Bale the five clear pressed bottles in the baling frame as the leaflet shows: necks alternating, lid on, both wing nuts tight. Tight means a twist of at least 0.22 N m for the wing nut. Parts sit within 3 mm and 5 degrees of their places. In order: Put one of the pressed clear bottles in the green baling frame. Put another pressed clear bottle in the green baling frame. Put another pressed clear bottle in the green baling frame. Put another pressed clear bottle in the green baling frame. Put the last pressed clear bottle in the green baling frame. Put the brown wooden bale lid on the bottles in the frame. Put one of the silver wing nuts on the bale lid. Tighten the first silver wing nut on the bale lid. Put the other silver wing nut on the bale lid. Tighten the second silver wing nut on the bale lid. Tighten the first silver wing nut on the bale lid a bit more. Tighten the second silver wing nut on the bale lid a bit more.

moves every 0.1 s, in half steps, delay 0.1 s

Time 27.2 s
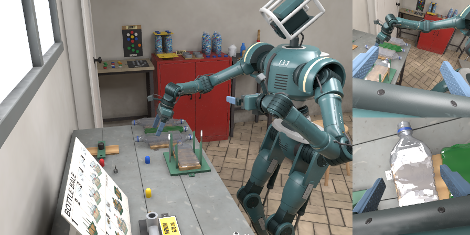C521 R472665634460591493482500598097e536625698 L557595547466516593594504533110e633633510

R514536503
R501522501
R500510500
hold
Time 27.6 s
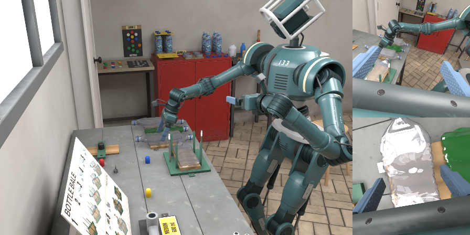C521 R476672635460592493482500598097e539629701 L557595547466516593594504533110e633633510

R500500500500500500497
hold
R500500500500500500496
hold
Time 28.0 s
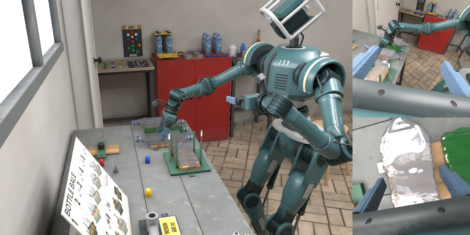C521 R476672635460592493482500598093e539629701 L557595547466516593594504533110e633633510

R500500500500500500497
hold
R500498500500500500497
hold
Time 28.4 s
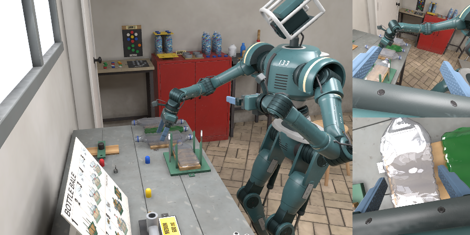C521 R476672635460592493482500598087e539629701 L557595547466516593594504533110e633633510

R500500500500500500497
hold
hold
R500500500500500500497
hold
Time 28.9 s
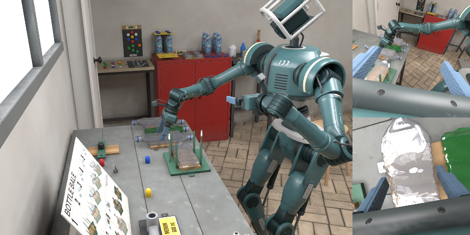C521 R476671635460592493482500598085e539629701 L557595547466516593594504533110e633633510

hold
hold
R500474500500492500500
R501444499500482500500
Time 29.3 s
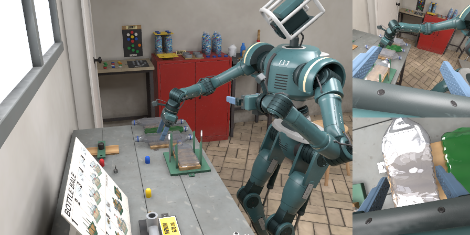C521 R476670635461592492480500598083e539628701 L557595547466516593594504533110e633633510

R500414497500472500500
R502402496503466500500
R504400493501464501500
R507408487500462500500
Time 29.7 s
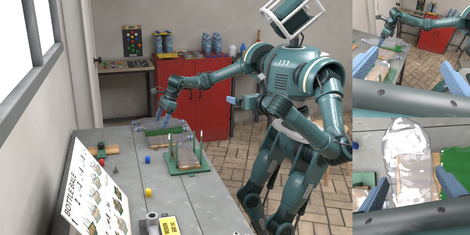C521 R476653634463592485461499592083e536622703 L557595547466516593594504533110e633633510

R512428478500462500500
R518448466501462499500
R525468454501462499500
R528484445500464500500
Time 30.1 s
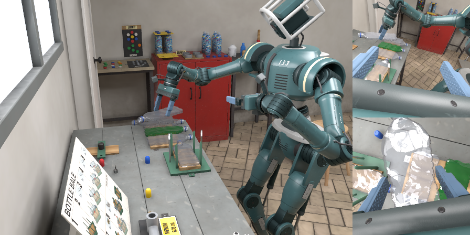C521 R480638627470592474434500575083e532615701 L557595547466516593594504533110e633633510

R531494440500464500500
R532496438500462500500
R534496440500462500500
R534498440500464500500
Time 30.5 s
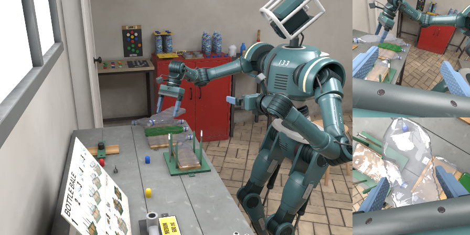C521 R486637614479592467416500554083e530614694 L557595547466516593594504533110e633633510

R534498440500464500500
R534498440500462500500
R534498443500462500500
R535496441500464500500
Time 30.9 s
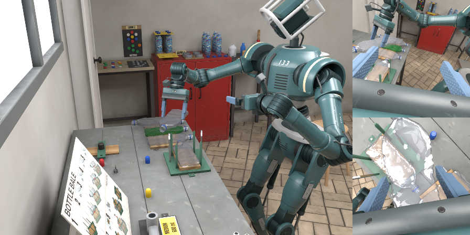C521 R493637603487592463405500533083e529614687 L557595547466516593594504533110e633633510

R534496440500464500500
R532498441500462500500e500498448
R534498443500462500500
R534500443499464501500
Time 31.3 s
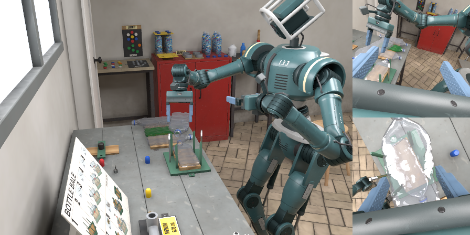C521 R500636590498592461400500505083e529612677 L557595547466516593594504533110e633633510

R529520447499468501500
R525548457500472500500
R515580475500484500500
R504598490
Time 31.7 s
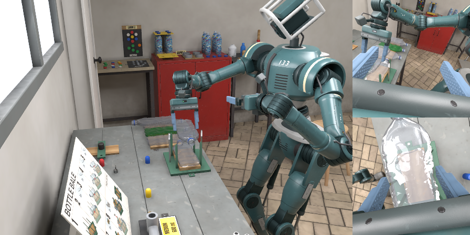C521 R506643580507592462401500483083e530613668 L557595547466516593594504533110e633633510

R500602500
R499590501
R500570500
R500544497
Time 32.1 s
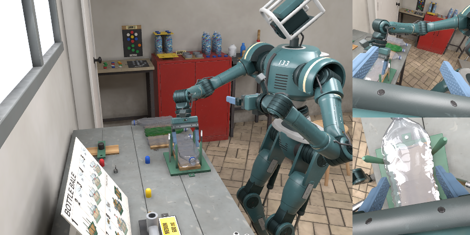C521 R506663580507592462402500482083e533622668 L557595547466516593594504533110e633633510

R500522500
hold
hold
hold
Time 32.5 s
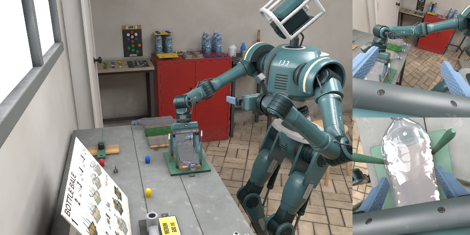C521 R506668580507592462402500482083e534624668 L557595547466516593594504533110e633633510

R499500499
R499502499501500499510
hold
hold
hold
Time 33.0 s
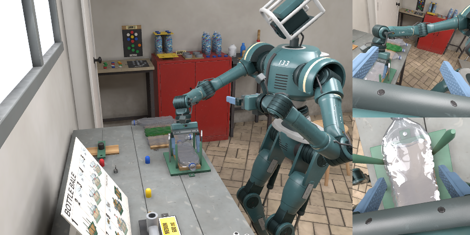C521 R506668580507592462402501482093e534624667 L557595547466516593594504533110e633633510

R500496500500502500500
R500474500500506500500
R500444500500510500500
R499414501500514500500e489474503
R497398503500518500504
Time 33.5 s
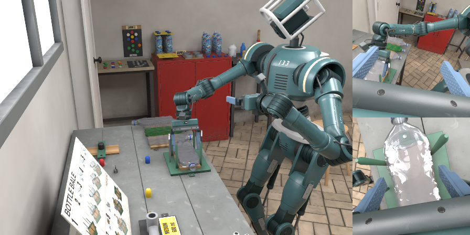C521 R506662579506592462401501486093e533622668 L557595547466516593594504533110e633633510

R497398511500526500500
R497410525499532499500
R495444544499534499500
R495476555500536500500
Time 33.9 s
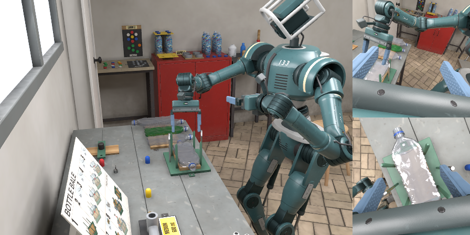C521 R505640583497592461400500508097e530614673 L557595547466516593594504533110e633633510

R494500564500538500500
R493504565500538500500
R494506566501538499500
R494506566501538499500
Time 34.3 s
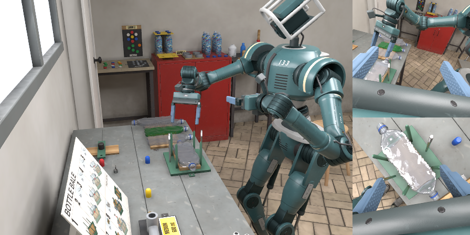C521 R504639597486592463406500535097e530617685 L557595547466516593594504533110e633633510

R494506566500540500500
R494506566500540500500e513516548
R494506566499538499500
R494504566499538499500
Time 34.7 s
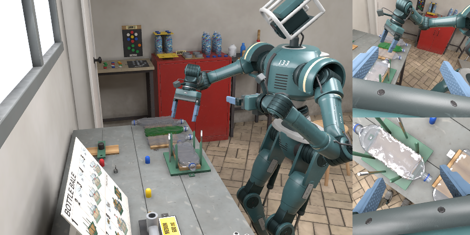C521 R503640609477592468419500558097e532619693 L557595547466516593594504533110e633633510

R494504569501538499500
R494506569501538499500
R494508566500538500500
R494512564500538500500
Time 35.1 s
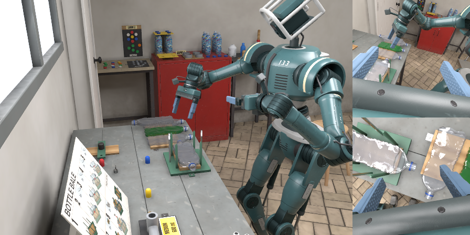C521 R501641625468592476441500581097e536621706 L557595547466516593594504533110e632633510

R496528556500538500500
R496548548500538500500
R498574532500536500500
R497594517501532499500
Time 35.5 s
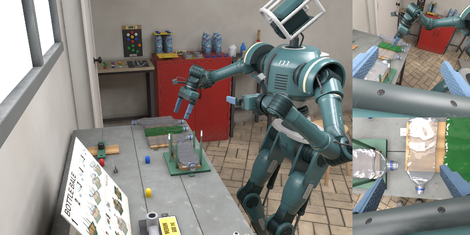C521 R501646636463592485462500593097e540622712 L557595547466516593594504533110e632633510

R500588506501524499500
R499566501500518500500
R500534500
hold
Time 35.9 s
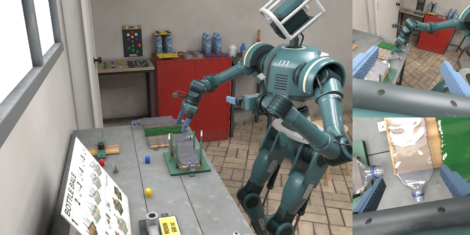C521 R500664638461592493481500598097e544629712 L557595547466516593594504533110e632633510

hold
hold
R500500500
R487502498
R468508495
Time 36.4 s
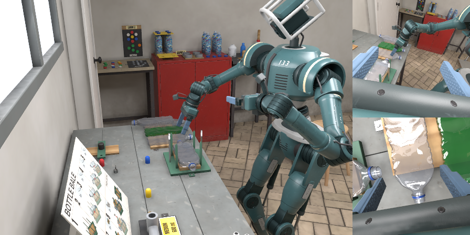C521 R500665638460592493482500598097e544630712 L557595547466516593594504533110e632633510

R444512490
R427516487500502500500
R424520487
R431526489
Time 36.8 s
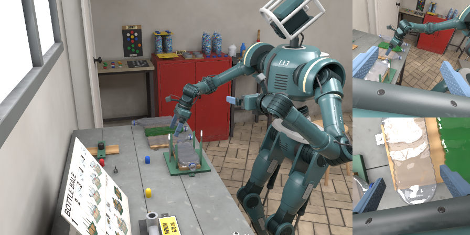C521 R490668637461592493482500598097e542630708 L557595547466516593594504533110e632633510

R451532492
R476534495
R494528500
hold
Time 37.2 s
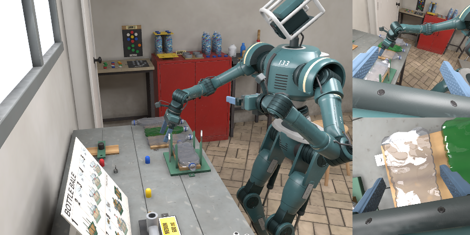C521 R479674635461592493483500598097e540630702 L557595547466516593594504533110e632633510

R500502500
hold
R500500500500500500497
hold
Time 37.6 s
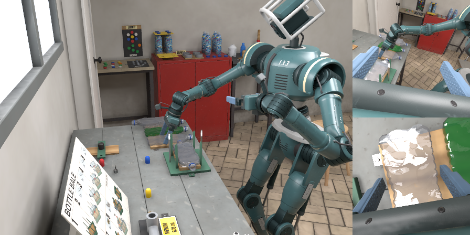C521 R479676635461592493483500598095e541631702 L557595547466516593594504533110e632633510

hold
R500500500500500500497
hold
R500500500500500500497
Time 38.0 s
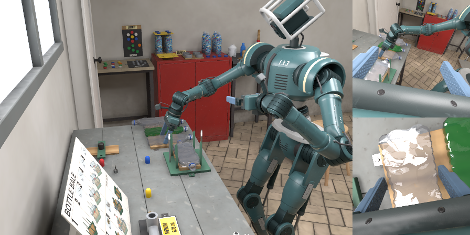C521 R479676635461592493483500598091e541631702 L557595547466516593594504533110e632633510

hold
R500500500500500500497
hold
hold
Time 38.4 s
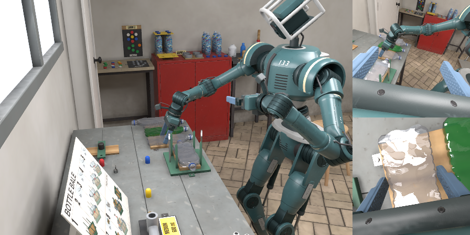C521 R479676635461592493483500598085e541631702 L557595547466516593594504533110e632633510

R500500500500500500497
hold
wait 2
R500474500500492500500
R501444499500484500500
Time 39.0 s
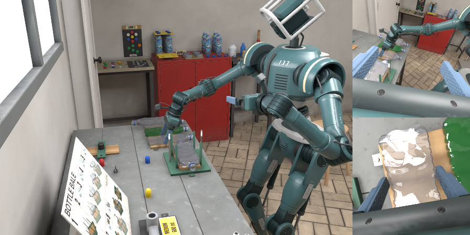C521 R479676635461592493483500598083e541631702 L557595547466516593594504533110e632633510

R500414497500476500500
R501402499500470500500
R502394496500466500500
R504400493501466501500
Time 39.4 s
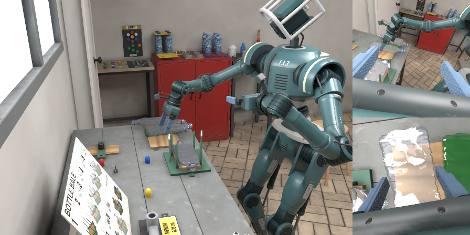C521 R479660635462592487467500594083e538624705 L557595547466516593594504533110e632633510

R509412483501464501500
R513430473501464499500
R518456464501464499500
R522474454500462500500
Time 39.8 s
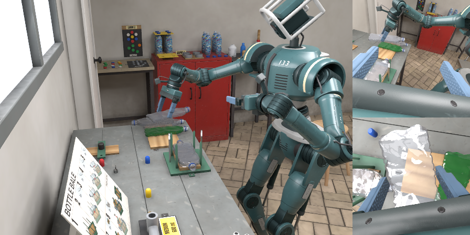C521 R481641631467592478443500582083e534617705 L557595547466516593594504533110e632633510

R527490447500462500500
R527494444500464500500
R528498443500464500500
R528498443500462500500
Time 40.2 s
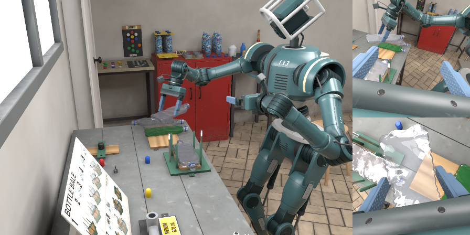C521 R487637619476592469421500561083e531615697 L557595547466516593594504533110e632633510

R527498444500462500500
R527496444500464500500
R528496445500464500500
R529498444500464500500
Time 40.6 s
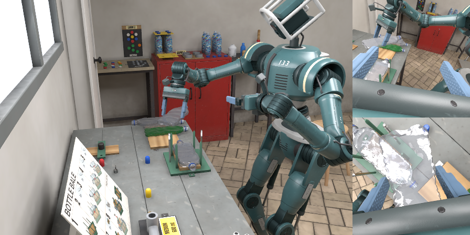C521 R492637608484592465409500540083e530614691 L557595547466516593594504533110e632633510

R529498444500464500500
R528498445500464500500
R527498447500462500500
R527500447500462500500
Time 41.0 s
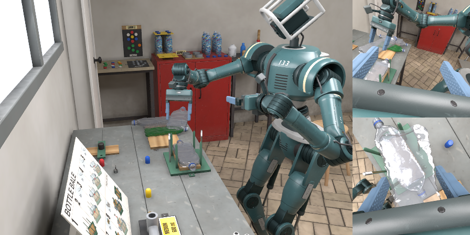C521 R499636595496592462401500511083e529612679 L557595547466516593594504533110e632633510

R529506447500464500500
R527520450500468500500
R518554466500478500500e512526469
R507586485500490500500
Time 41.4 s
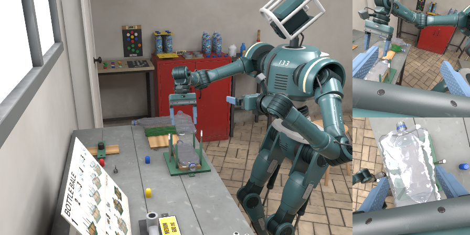C521 R504638585505592462401501488083e529612671 L557595547466516593594504533110e632633510

R502602496
R499592499
R500570500
R500544500
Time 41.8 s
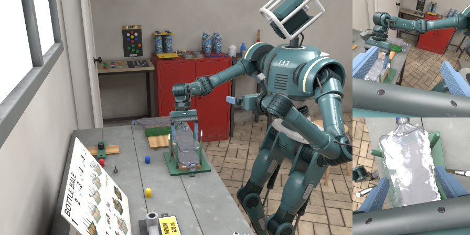C521 R505657583507592463401501483083e532620670 L557595547466516593594504533110e633633510

R500522500
hold
hold
R500500500499500501500
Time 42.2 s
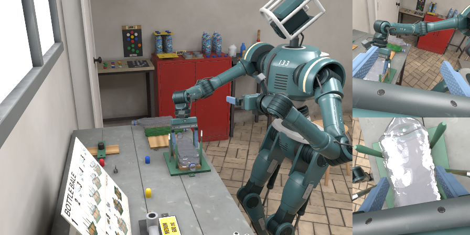C521 R505664583507592462401501483083e533623671 L557595547466516593594504533110e633633510

R500502500499498501510
hold
hold
hold
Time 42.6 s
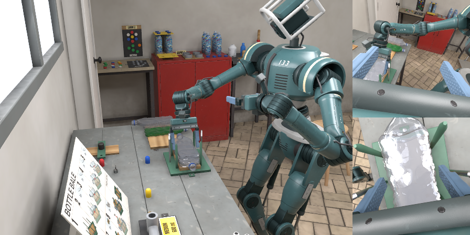C521 R505664583507592462402500482093e533623671 L557595547466516593594504533110e633633510

R500496500500502500500
R500474500500506500500
R499446501500512500500
R497418503500516500500
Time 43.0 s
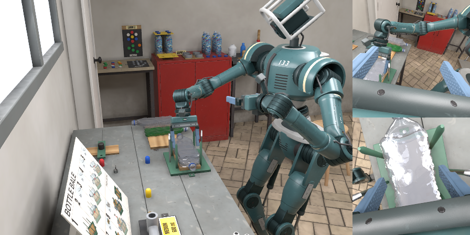C521 R505658583505592462401500487093e532621671 L557595547466516593594504533110e633633510

R494404508500522500504
R484410529500528500500
R472430555499532499500
R459462578499534499500e496496559
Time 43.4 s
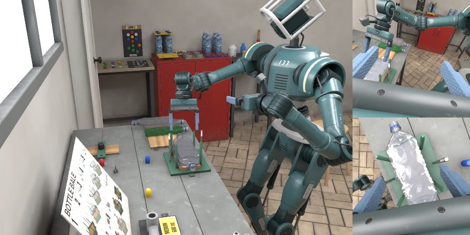C521 R503642587498592461400500503097e530615674 L557595547466516593594504533110e633633510

R451488591500534500500
R450504595500532500500
R447504598500532500500
R448504599500532500500
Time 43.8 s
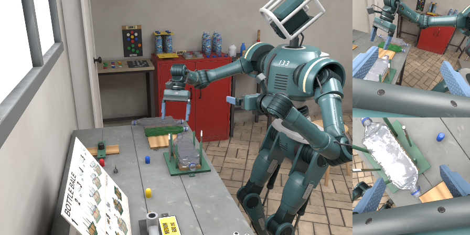C521 R493639606489592462404500528097e530615688 L557595547466516593594504533110e632633510

R450504598500532500500
R450506598500534500500
R450506598500532500500
R450506598500532500500
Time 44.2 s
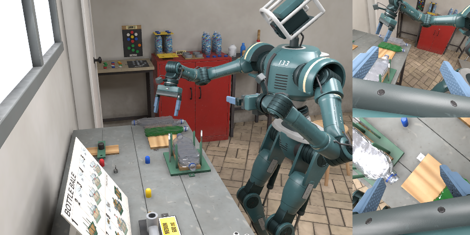C521 R482639628480592466414500550097e533615703 L557595547466516593594504533110e633633510

R448504599500532500500
R448504599500532500500
R450504598500532500500
R448504597500534500500
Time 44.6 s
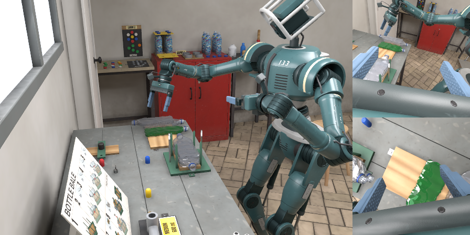C521 R471640649472592471428500569097e537613714 L557595547466516593594504533110e633633510

R448504599500534500500
R450504601500532500500
R451506599500532500500
R453518592500534500500
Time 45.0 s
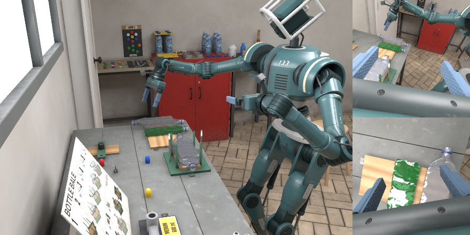C521 R461641670466591478446500584097e540611721 L557595547466516593594504533110e633633510

R457534583500536500500
R471560556500536500500
R482578534501536501500
R494576514501528501500
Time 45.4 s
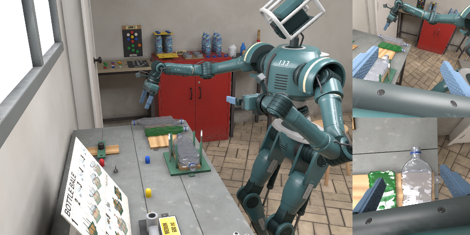C521 R453651685462592488470501595097e542612723 L557595547466516593594504533110e633633510

R498560504500520500500
R500534500
R501512499500504500500
hold
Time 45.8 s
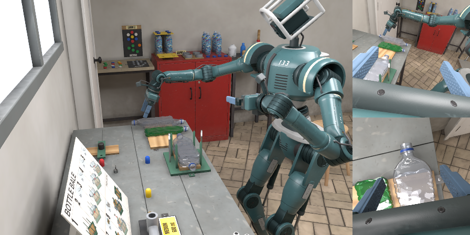C521 R453661687460592493482500598097e543616722 L557595547466516593594504533110e633633510

hold
R524508502500498500500
R549518505
R563528508
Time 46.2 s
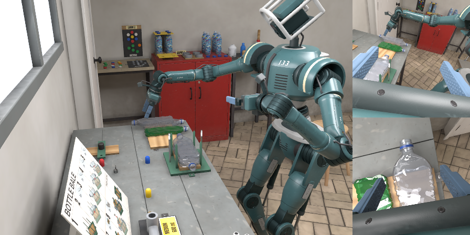C521 R456662687460591493482500598097e544616723 L557595547466516593594504533110e633633510

R562534507
R540540504
R516538502
R503524500
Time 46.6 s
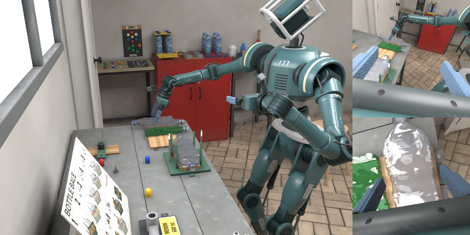C521 R466669688460591493482500598097e552617732 L557595547466516593594504533110e632633510

hold
hold
R500500500500500500497
hold
R500500500500500500496
